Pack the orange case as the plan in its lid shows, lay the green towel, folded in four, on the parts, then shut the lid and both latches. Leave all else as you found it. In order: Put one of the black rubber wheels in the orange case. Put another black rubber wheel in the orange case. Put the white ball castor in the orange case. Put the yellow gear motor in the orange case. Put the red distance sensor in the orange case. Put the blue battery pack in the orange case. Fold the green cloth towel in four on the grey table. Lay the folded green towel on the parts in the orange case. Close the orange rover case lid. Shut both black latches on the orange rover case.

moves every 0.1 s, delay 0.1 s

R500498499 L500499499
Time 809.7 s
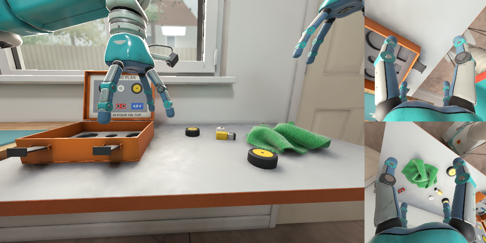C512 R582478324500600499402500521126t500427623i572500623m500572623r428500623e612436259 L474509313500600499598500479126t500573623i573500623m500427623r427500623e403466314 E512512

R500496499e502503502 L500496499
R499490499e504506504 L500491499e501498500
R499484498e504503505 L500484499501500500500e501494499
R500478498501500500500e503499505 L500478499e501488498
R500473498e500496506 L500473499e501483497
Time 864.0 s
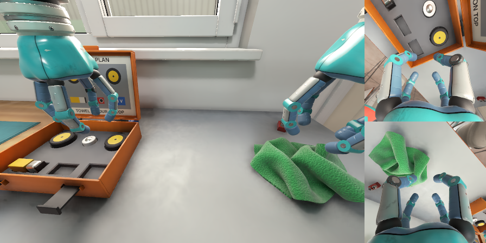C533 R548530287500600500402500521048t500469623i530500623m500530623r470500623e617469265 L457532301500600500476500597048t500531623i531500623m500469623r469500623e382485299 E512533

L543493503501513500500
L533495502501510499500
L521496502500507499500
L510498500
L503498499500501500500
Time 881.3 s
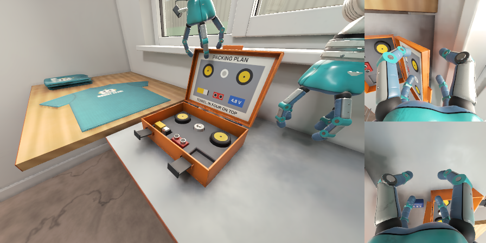C533 R566541308493600494400494505068t500459623i541500623m500540623r459500623e621476261 L515510368526593525499475597075t500544623i544500623m500456623r456500623e442472315 E512533

R509497506 L467496469
R503498501 L464497465501500499500
L463502464504500495500
L464509465507500492500
L466518466509501489500
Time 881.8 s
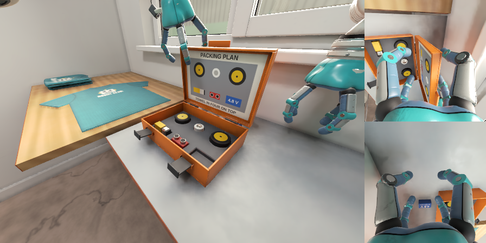C533 R571541312494600494400494505068t500459623i541500623m500540623r459500623e622475261 L499511352529591529497471596076t500545623i544500623m500456623r456500623e417478315 E512533

R498498501 L469524468510501488500t500496500i496500500m500504500r504500500
R492498507 L472529471511500488500t500495500i495500500m500505500r505500500
R484498515 L477530476510500489500t500495500i495500500m500505500r505500500
R475499525 L484525483508501491500t500495500i495500500m500505500r505500500
R468499534 L490518489506501494500t500495500i495500500m500505500r505500500
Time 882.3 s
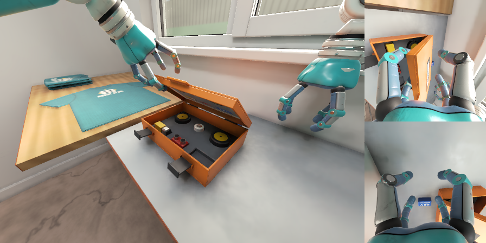C533 R568541315494600494400494505068t500459623i541500623m500540623r459500623e619475264 L483524337546576545489454588067t500540623i541500623m500460623r460500623e388492302 E512533

R463498538 L495509495t500495499i493500499m500506499r507500499
R462499538 Lt500486497i480500495m500520495r520500495
R464503536 L500498499500500500500t500480493i471500489m500528489r528500489
R469510532 Lt500503501i503500501m500497501r496500501
R480521521 Li514500504m500485504
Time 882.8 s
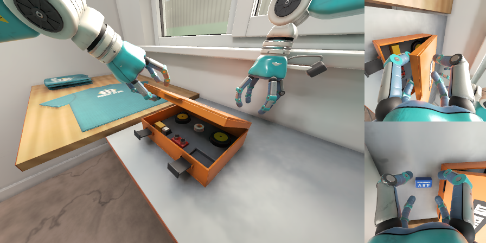C533 R549542335494600493400494505068t500459623i541500623m500540623r459500623e595479280 L480529334550571549487450586034t500525620i523500619m500478619r479500619e383497296 E512533

R490530510e477515505 Li520500506m500479506
R497529503e489515500 Li511500502m500491502
R500521500e495511499 Li506500501m500498500
R500511499 Li503500500m500502500
Li499500500
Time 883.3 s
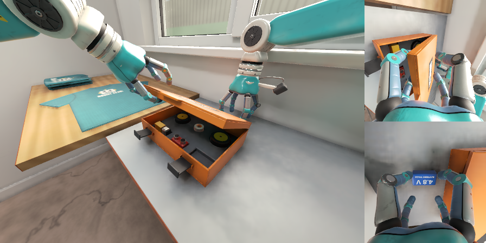C533 R543555341494600494400494505068t500459623i541500623m500541623r459500623e582486283 L481529334550571549487450586059t500535623i538500624m500463624r466500623e383497296 E512533

Li497500499m500502500
hold
Li497500500
Li498500500m500502499
Li498500500
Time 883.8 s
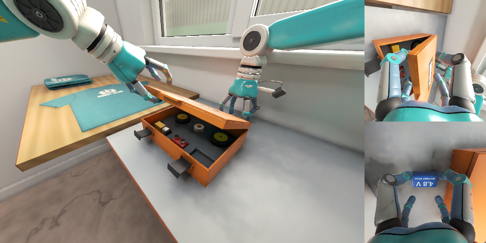C533 R543556341494600494400494505068t500459623i541500623m500541623r459500623e582486282 L481529334550571549487450586058t500535623i537500623m500464624r465500623e383497296 E512533

hold
hold
Li498500500
hold
hold
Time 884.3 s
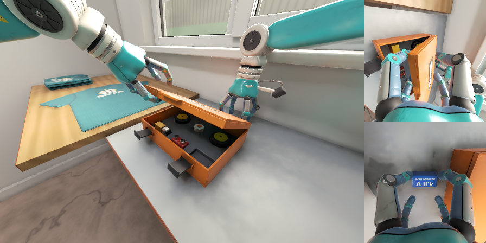C533 R543556341494600494400494505068t500459623i541500623m500541623r459500623e582486282 L480529334550571549487450586057t500535623i536500623m500465623r465500623e383497296 E512533

R500498499
Lm500500501
hold
Li499500499m500499500
R501502498500501500500
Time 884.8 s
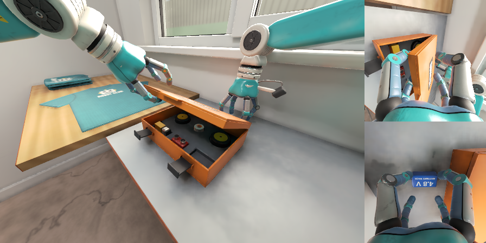C533 R543556341494600494400494505068t500459623i541500623m500541623r459500623e582486282 L480529334550571549487450586057t500535623i535500623m500465623r465500623e383497296 E512533

R502508496500503500500
R503512496500504500500
R501513498 Li501500500
R500510499
hold
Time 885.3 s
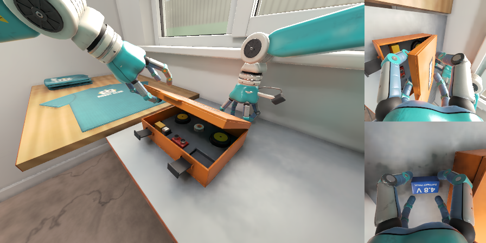C533 R544561340493600494401494509068t500459623i541500623m500541623r459500623e583489282 L480529334550571549487450586057t500535623i535500623m500464623r465500623e383497296 E512533

hold
Rt500504500i496500500m500496500r504500500 Li500500501
Rt500505500i495500500m500495500r505500500
Rt500505500m500495500r505500500
Rt500505500i495500500m500495500r505500500
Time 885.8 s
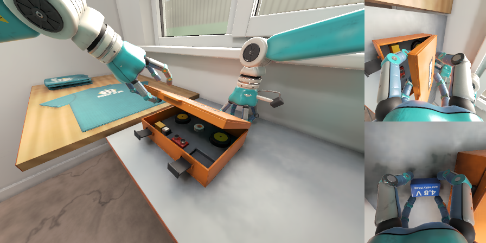C533 R544562340494600494401494509062t500462623i538500623m500538623r462500623e582490282 L481529334550571549487450586058t500535623i536500623m500464623r465500623e383497296 E512533

Rt500505500i495500500m500495500r505500500
Rt500505500i495500500m500495500r505500500 Li499500500
Rt500505500i495500500m500495500r505500500
Rt500505500i495500500m500495500r505500500
Rt500501500i495500500m500495500r502500500
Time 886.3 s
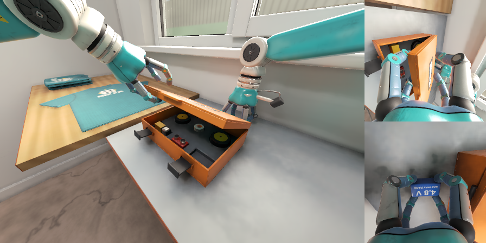C533 R544562340494600494401494509049t500469623i531500623m500532623r468500623e582490282 L480529334550571549487450586058t500535623i536500624m500464623r465500623e383497296 E512533

Rt500504498i495500498m500494498r506500498
Rt500513495i483500493m500481493r519500493 Li499500499
Rt500522491i472500487m500471486r530500486
Rt500523490i470500485m500469484r531500484
Li499500500
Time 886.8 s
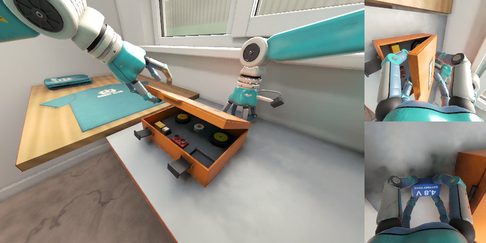C533 R544562340494600494401494509043t500472623i528500622m500528623r472500623e582490282 L480529334550571549487450586058t500535623i535500623m500464623r465500623e383497296 E512533

hold
hold
hold
hold
R499489499
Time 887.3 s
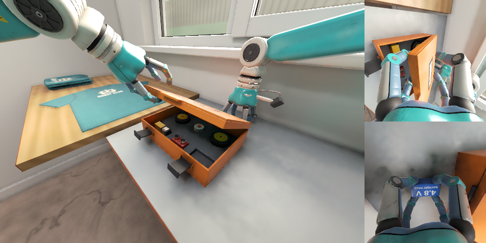C533 R544562340494600494401494509042t500473623i528500622m500528622r472500622e582490282 L481529334550571549487450586058t500535623i535500623m500464623r465500623e383497296 E512533

R500478498
R504467495
R509462489
R520469478e539481489
R530482468e549486480 L501497500t500504500i504500500m500497500r496500500
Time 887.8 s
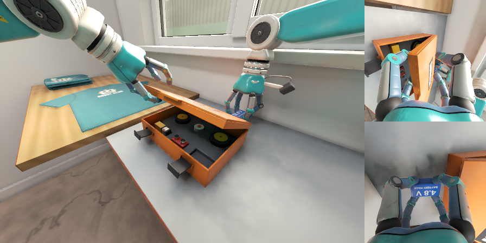C533 R546551338494600495401494509042t500473623i528500622m500528622r472500622e589484281 L481529334550571549487450586058t500535623i535500623m500464623r465500623e383497296 E512533

R536490462e550490475 L504491503498500502500t500509500i511500500m500491500r490500500
R536492462e546493472 L509482508496500505500i512500500r491500500
R534493464e541493471 L514474513493500508500i511500500
R531494467e535492472 L519469518491500510500
R523494475 L523469522490500511500
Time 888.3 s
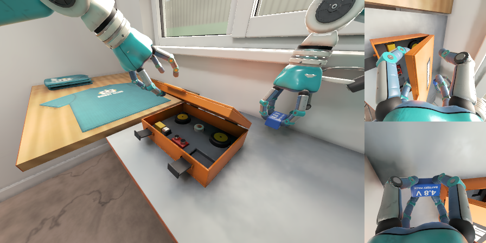C533 R564545319494600495401494509042t500473623i528500622m500528622r472500622e614478268 L484523338546577544490455589074t500544623i546500623m500456623r457500623e389491302 E512533

R515496482 L526473524490500511500i501500500
R508497491 L528478526491500510500i499500500
R501498497500501500500 L529483528492500509500i498500500
R491498498500506500500 L530489529494500507500i497500500
R480498497500513499500 L531495529496499504500i496500500
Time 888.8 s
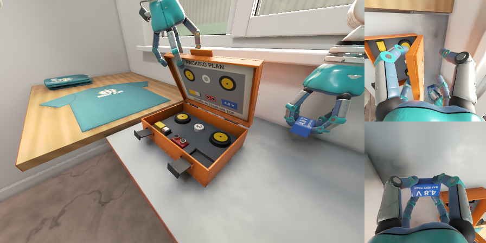C533 R571543311493600495401494510042t500473623i528500622m500528622r472500622e622476261 L498511351530591528498471596075t500544623i549500623m500456623r456500623e415478314 E512533

R467498495500522499500 L530501529499499502500i496500500
R457498493500529499500 L528505527i496500500
R451498492501533499500 L522506522i498500500
R450498491501535499500 L515502515
R448498491501536500500e471503521 L508494509
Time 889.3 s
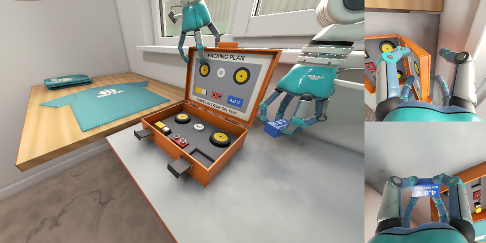C533 R553543309494600498414496550042t500473623i528500622m500528622r472500622e614478268 L513513365526594524499475597075t500544623i545500623m500456623r456500623e439474315 E512533

R448498491501537501500 L505484505
R449499491501537501500 L504472504
R450498491501536501500 L503465503
R452498492500534501500 L491470494
R456499492500531502500 L476480485
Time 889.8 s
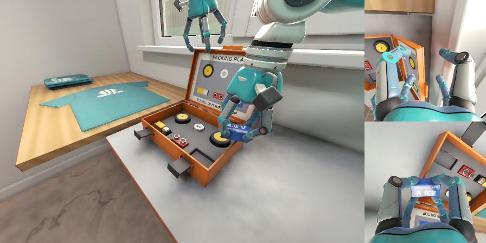C533 R525543305494600503464495593042t500473623i528500622m500528622r472500622e596480279 L517503369526593525498475597075t500544623i545500623m500456623r456500623e446468314 E512533

R465499494501524502500 L467490481
R477498496501516501500 L469496480
R489498498500509501500 L476499484
L483499489t500496500i496500500m500504500r504500500
R500498499500500500500 L486502489498500501500t500488500i488500500m500512500r512500500
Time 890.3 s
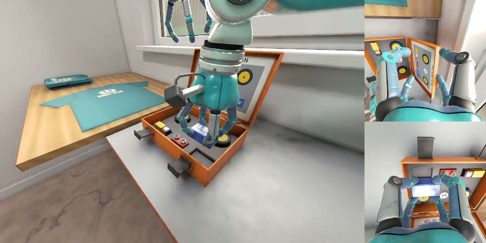C533 R509543302494600506502494600042t500473623i528500622m500528622r472500622e583483283 L503498361526593526498474597075t500544623i545500623m500456623r456500623e427468316 E512533

L484506486497500502500t500488500i488500500m500512500r512500500
L477511480497500503500t500498500i498500500m500502500r502500500
L471515475496499504500t500492498i489500498m500511498r511500498
L467518471495499504500t500497500i496500500m500503500r504500500
R500499499 L466518470495499504500t500493498i491500498m500509498r510500498
